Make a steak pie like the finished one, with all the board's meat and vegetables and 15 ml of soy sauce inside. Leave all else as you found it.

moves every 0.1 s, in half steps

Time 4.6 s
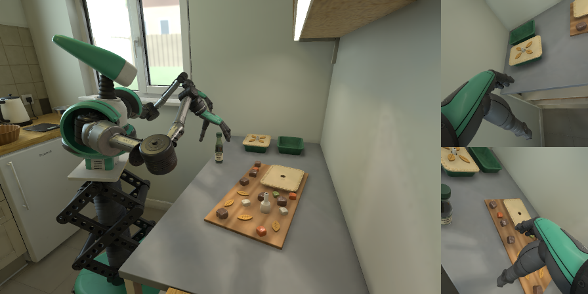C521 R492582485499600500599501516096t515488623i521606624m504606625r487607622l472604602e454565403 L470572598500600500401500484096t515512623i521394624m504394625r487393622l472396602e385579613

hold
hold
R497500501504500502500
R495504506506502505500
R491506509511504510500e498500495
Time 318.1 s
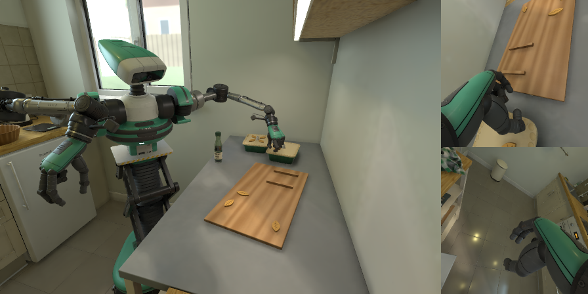C521 R407579371500600500450500414040t515520624i524574625m506574625r490540566l478539559e338532419 L569614528500600501479499598022t516479607i516427608m506456574r490460566l478461559e500547599

L445500409499526502500
L445500409500524500500
L445498409498524499500
L444498411497524501500
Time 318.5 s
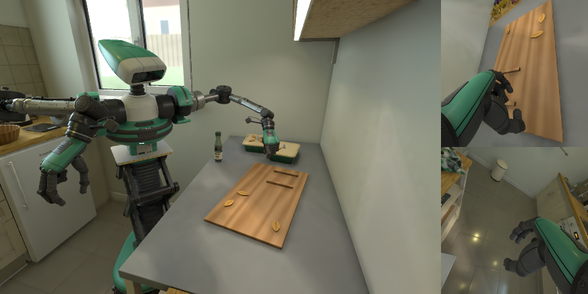C521 R407579371500600500450500414040t515520624i524574625m506574625r490540566l478539559e338532419 L557614508500600500498500600022t516479607i516427608m506456574r490460566l478461559e505549594

L444500411499524502500
L445500409500524500500
L445500409500522500500
L446498412500522500500
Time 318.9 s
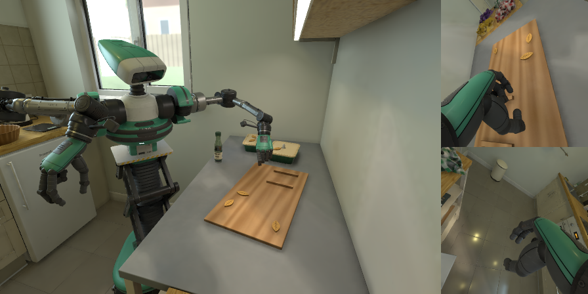C521 R407579371500600500450500414040t515520624i524574625m506574625r490540566l478539559e338532419 L545614488500600501516499599022t516479607i516427608m506456574r490460566l478461559e512553585

L444498411500522500500
L445500409498520499500
L447502410497520501500
L448506413499522502500
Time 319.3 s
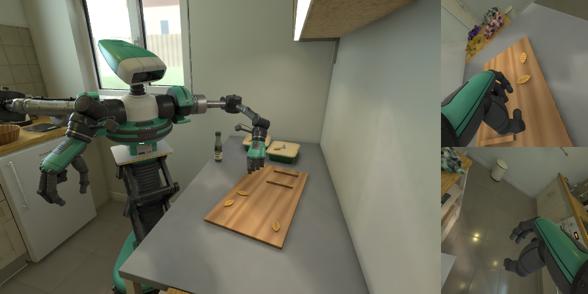C521 R407579371500600500450500414040t515520624i524574625m506574625r490540566l478539559e338532419 L533615468500600500531500595022t516479607i516427608m506456574r490460566l478461559e518559572

L449516418500522500500e522522426
L455524426498522499500
L465526444498518499500
L477524466500512500500
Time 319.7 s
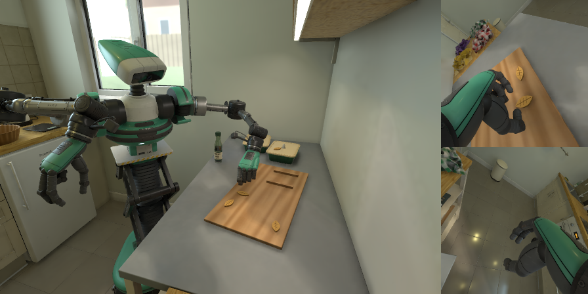C521 R407579370500600500450500414040t515520624i524574625m506574625r490540566l478539559e338532419 L524620454500600500545500589022t516479607i516427608m506456574r490460566l478461559e522564557

L488514483
hold
hold
hold
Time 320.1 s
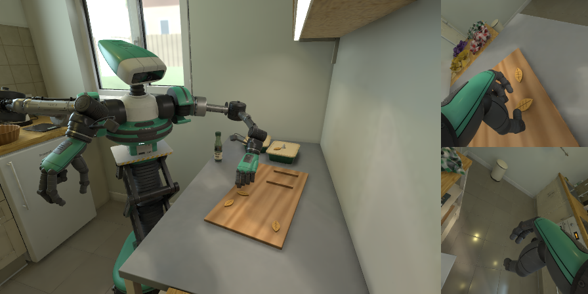C521 R407579371500600500450500414040t515520624i524574625m506574625r490540566l478539559e338532419 L524621453500600500546500589022t516479607i516427608m506456574r490460566l478461559e522565554

L502520501
L504542502
L502548501
L502542501t501497500i501503500
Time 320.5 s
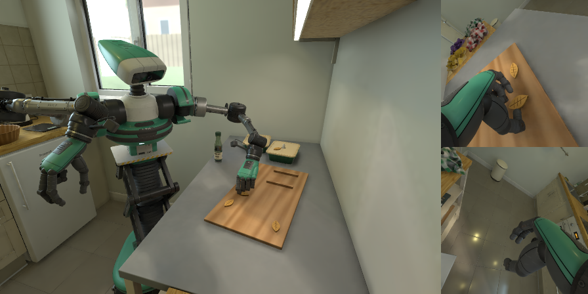C521 R407579371500600500450500414040t515520624i524574625m506574625r490540566l478539559e338532419 L524629453500600500546500589022t516479607i516427608m506456574r490460566l478461559e522567553

L499532502t501495500i501505500
L500522500i501505500
L500512500i500505500
Lt500498500i500505500
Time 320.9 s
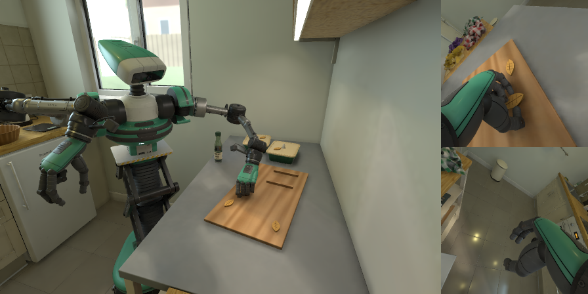C521 R407579371500600500450500414040t515520624i524574625m506574625r490540566l478539559e338532419 L524633453500600500546500589014t517474607i517433608m506456574r490460566l478461559e522569553

Li500505500
Li500500501
Lt500500499i500501499m500500499
L501502503t500498499i501503499m500500497r500500497l501500497
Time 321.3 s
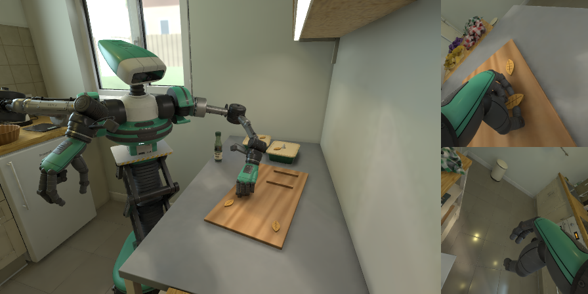C521 R407579371500600500450500414040t515520624i524574625m506574625r490540566l478539559e338532419 L524633453500600500546500589013t517474606i518435607m506456574r490460566l478461559e522569553

L501498503
L499490502t500497499i500504499m500500497r500500497
L500482500t500497499i500504499m500500497r500500497l501500498
L500466500t500497499m500500497l500500498
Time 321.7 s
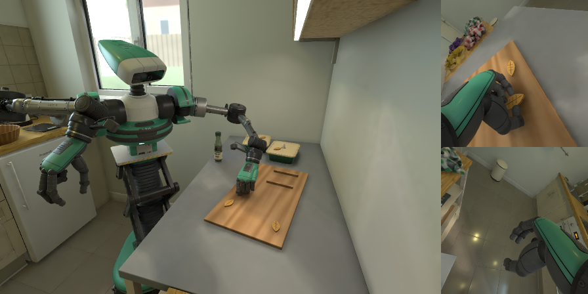C521 R407579371500600500450500414040t515520624i524574625m506574625r490540566l478539559e338532419 L524630453500600500546500589011t517472606i518436607m506456570r490460562l479461556e522568553

L500452500i501504499m500500497r500500497l500500498
L503438504500498500500m500500497r500499497l500499498
L506430510500494500500
L514434525500486500500i500504499m500500497l500499498
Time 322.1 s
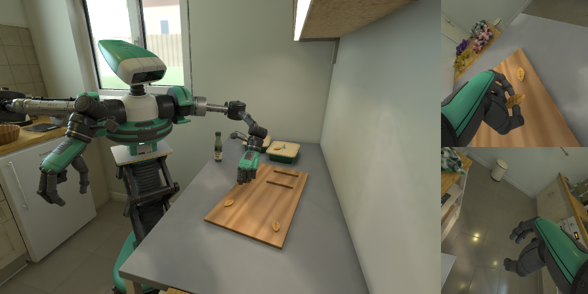C521 R407579370500600500450500414040t515520624i524574625m506574625r490540566l478539559e338532419 L525617454500600500543500590010t517471606i518436607m506456566r490459559l479460553e522565556

L524446541500478500500
L531464554500470500500m500499498r500499499l500499499
L535480560500464500500
L535492563502464501500
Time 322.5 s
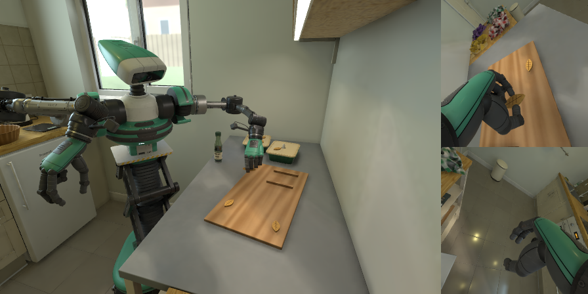C521 R407579371500600500450500414040t515520624i524574625m506574625r490540566l478539559e338532419 L532610466501600500520500598010t518471606i518437608m506455564r490459558l478459552e520560569

L535498563502464501500
L535502563500464500500
L535502563500464500500
L536502565500462500500
